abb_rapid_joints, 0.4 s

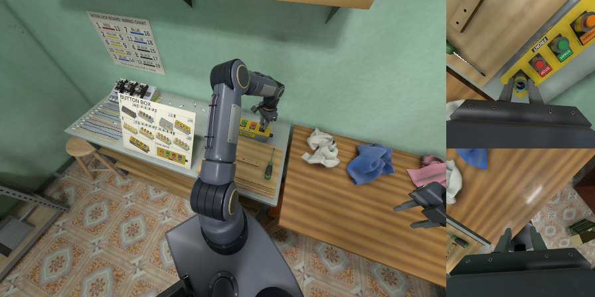R joints -6 37 18 79 -30 75 35, 523 -117 1036, 0 0 -100, -8 -100 0, 39. L joints 39 43 16 73 -34 59 159, 506 477 882, 0 0 -100, 17 99 0, 29. Torso joints 529. Base. Head 60 55. Camera 10 63 1532, 29 49 -82, 86 -50 0
T_ROB_R: MoveAbsJ [-5.8,37.0,17.6,79.1,-30.2,75.0,35.5], vmax, fine, tool0;
T_ROB_R: g_MoveTo 39.1;
T_ROB_L: MoveAbsJ [38.8,42.8,16.2,73.3,-33.7,59.5,158.8], vmax, fine, tool0;
T_ROB_L: g_MoveTo 29.0;
Set_torso [528.9];
Set_base [0.0,0.0,0.0];
Set_head [59.7,55.2];

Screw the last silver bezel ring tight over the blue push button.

T_ROB_L: MoveAbsJ [38.9,43.7,15.8,73.5,-33.9,58.4,158.9], vmax, fine, tool0;
T_ROB_L: g_MoveTo 1.3;
Set_base [-0.1,0.0,0.0];
